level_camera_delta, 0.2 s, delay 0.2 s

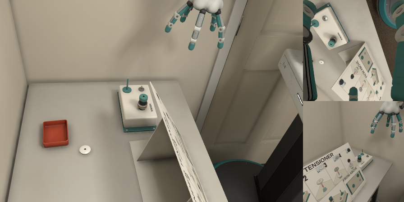R 196 426 834, -7 100 1, 38 4 -93, 158, tips 0 -90 147, 86 -28 147, 53 73 147, -53 73 147, -86 -28 147. Base. Camera 1550, 8 66 75, 99 -12 0

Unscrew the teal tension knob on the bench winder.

R496494484500472491500t500500500i500500500l500500500
